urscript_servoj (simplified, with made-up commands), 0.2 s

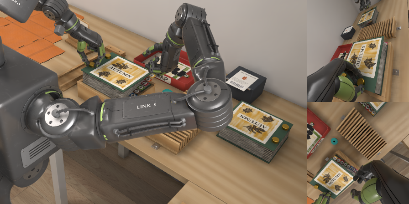R joints 119 56 -100 102 127 -83 133, 433 -156 1021, -6 89 -46, 3 -46 -89, 21, tips 15 29 124, 24 64 125, 6 65 125, -10 40 66, -21 39 60. L joints 121 45 -116 122 86 -43 33, 427 79 913, 1 0 -100, -67 74 -1, 11, tips 16 -35 123, 24 -63 125, 5 -58 123, -10 -43 56, -22 -42 51. Torso joints 300. Base. Camera -381 -716 1632, 66 43 -62, 59 -80 7
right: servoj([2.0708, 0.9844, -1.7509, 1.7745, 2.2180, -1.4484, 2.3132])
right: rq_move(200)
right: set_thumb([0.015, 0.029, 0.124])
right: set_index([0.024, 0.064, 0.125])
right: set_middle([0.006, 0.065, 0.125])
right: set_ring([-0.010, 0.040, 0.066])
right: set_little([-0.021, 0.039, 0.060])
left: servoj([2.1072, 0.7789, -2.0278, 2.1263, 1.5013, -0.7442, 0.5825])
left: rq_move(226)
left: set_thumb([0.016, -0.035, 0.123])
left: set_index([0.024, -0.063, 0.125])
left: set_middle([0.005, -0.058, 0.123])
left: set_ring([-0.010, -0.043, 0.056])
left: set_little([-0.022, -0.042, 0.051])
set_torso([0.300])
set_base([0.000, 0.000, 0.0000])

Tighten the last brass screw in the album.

right: servoj([2.0719, 0.9853, -1.7506, 1.7765, 2.2181, -1.4484, 2.3145])
right: rq_move(201)
right: set_middle([0.007, 0.065, 0.125])
right: set_ring([-0.010, 0.040, 0.065])
left: servoj([2.0999, 0.7789, -2.0257, 2.1227, 1.5159, -0.7369, 0.5504])
left: rq_move(255)
left: set_thumb([0.012, -0.063, 0.110])
left: set_index([0.021, -0.045, 0.119])
left: set_middle([0.005, -0.048, 0.119])
left: set_little([-0.021, -0.041, 0.052])
set_base([0.000, 0.000, -0.0002])
